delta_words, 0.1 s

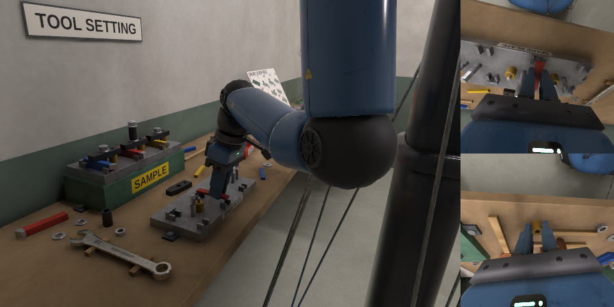R 268 352 1128, -25 97 5, -20 0 -98, 21. L -21 314 634, -19 98 9, -44 0 -90, 15. Base. Camera 375, 1 33 94, 100 -3 0

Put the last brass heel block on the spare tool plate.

R up 6 close 8 L right 0 close 6 B500500500
